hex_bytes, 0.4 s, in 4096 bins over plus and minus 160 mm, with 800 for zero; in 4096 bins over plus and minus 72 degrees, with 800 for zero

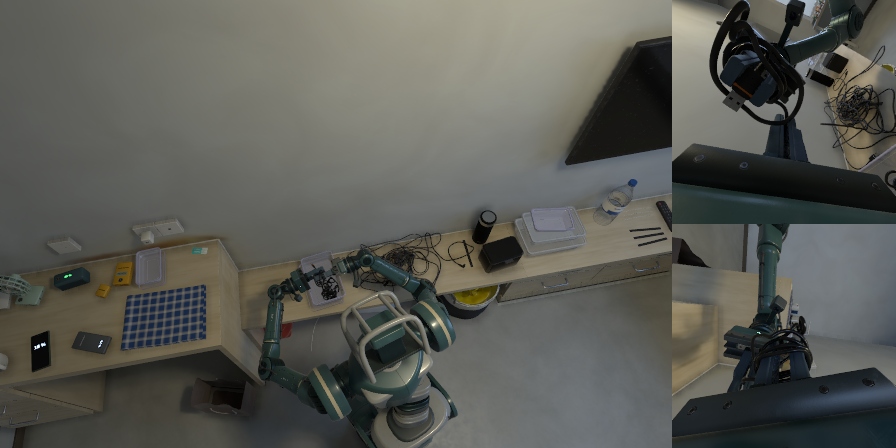R -186 1647 710, -93 9 -36, 4 -94 -35, 14. L -176 1692 765, 90 -9 43, 15 98 -11, 4. Base. Camera 1998, -6 86 50, 100 7 0

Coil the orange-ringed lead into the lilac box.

800800800800800800FEE7E979E80781C861C74F54800800800
